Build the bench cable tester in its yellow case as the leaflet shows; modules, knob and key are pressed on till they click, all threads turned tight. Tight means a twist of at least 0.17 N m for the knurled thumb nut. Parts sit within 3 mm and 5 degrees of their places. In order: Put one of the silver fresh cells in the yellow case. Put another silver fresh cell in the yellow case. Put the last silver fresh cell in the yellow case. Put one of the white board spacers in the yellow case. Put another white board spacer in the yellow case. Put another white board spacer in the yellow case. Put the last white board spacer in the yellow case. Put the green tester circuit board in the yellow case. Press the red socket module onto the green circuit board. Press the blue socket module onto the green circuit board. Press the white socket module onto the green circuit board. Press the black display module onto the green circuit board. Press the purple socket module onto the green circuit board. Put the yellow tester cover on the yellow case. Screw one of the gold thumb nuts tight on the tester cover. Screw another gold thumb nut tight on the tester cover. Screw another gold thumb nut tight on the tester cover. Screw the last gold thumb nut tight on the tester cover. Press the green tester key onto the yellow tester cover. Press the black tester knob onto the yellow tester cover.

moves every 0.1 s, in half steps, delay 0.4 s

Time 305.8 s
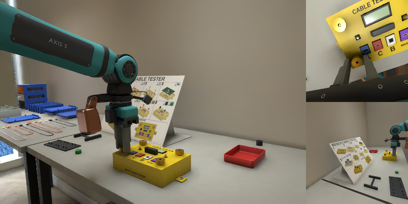C507 R475555410500600500561500421031

hold
hold
hold
R499500498500500500491
R499502498500510500500
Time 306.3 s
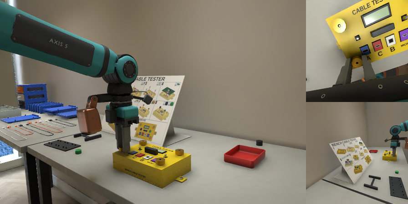C507 R475555410500600500561500421024

R499502498500526500500
R499502498500556500500
R499502498500590500500
R497502499500618500500
R497502499500632500500
R497502499500638500500
R498502501500638500500
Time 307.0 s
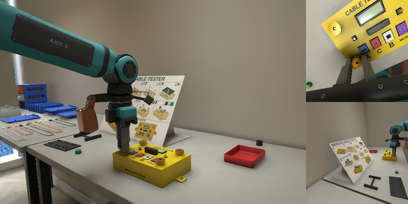C507 R475555410500600500537500407023

R498502501502638499500
R498502501502638499500
R498502501502638499500
R498502501502638499500
R498502501502638499500
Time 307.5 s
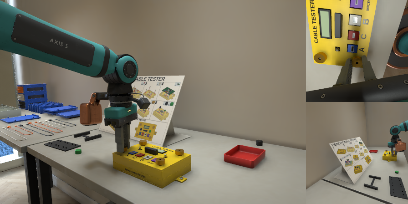C507 R475555409500600500443500418023

R501502502502638499500
R501502502502638499500
R501502502502638499500
R501502502501638497500
R501502502499638498500
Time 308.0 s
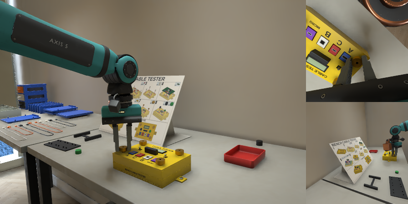C507 R475555409500600500400500504023

R501502502499638498500
R503502501499638498500
R503502501501638497500
R503502501499638498500
R502502499499638498500
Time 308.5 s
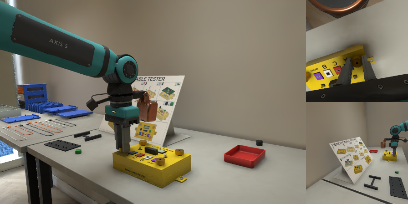C507 R474555409499600500450500587023

R502502499499638498500
R502502499499638498500
R502502499499638498500
R502502499499638498500
R501502497499638498500
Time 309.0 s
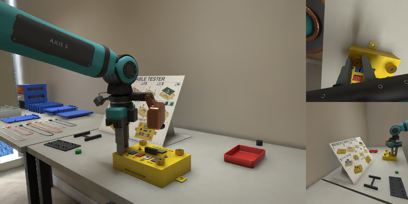C507 R474555410500600500556500583023

R501502497500638500500
R501502497500638500500
R501502497500634500500
R499502498500598500500
R499502498500554500500
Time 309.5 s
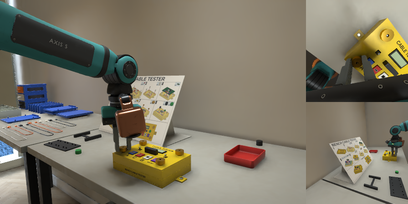C507 R475555410500600500600500507023

hold
hold
hold
R499502498500484500510
R499502498500462500507
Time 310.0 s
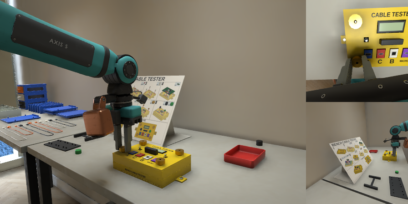C507 R475555410500600500584500446023

R499500498500426500500
R499496498500394500500
R499496498500372500500
R497498499500364500500
R497498499499364498500
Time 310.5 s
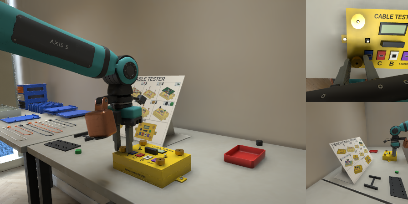C507 R475556410500600500593500463030

R497498499499364498500
R499498498499364498500
R499498498500364500500
R499498498500364500500
R497496499500364500500
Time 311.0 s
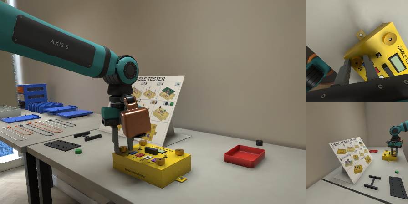C507 R475556410500600500583500556030

R497498499500362500500
R497498499500362500500
R499498498501364502500
R499498498503364501500
R499498498503364501500
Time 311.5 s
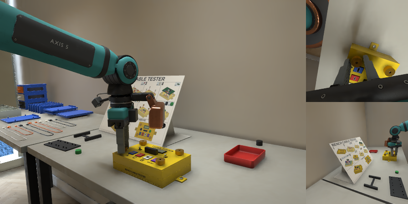C507 R475556410500600499497501600030

R499498498502364499500
R500498500500364500500
R500498500500364500500
R500498500500362500500
R497496499500362500500
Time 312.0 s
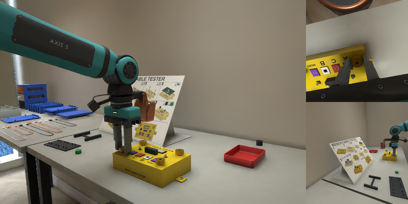C507 R475556409500600500414500551030

R497496499500364500500
R499498498500364500500
R499498498500364500500
R499498498500362500500
R497498499500364500500
